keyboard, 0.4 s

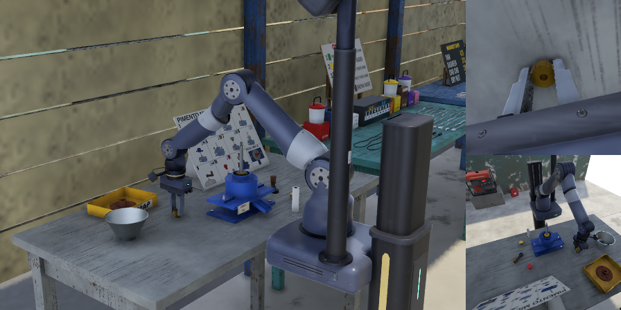R -194 792 1945, 0 100 0, -75 0 67, 26. Base. Camera 817, 0 29 96, 100 1 0

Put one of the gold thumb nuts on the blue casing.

> d18 r43 s1 x25
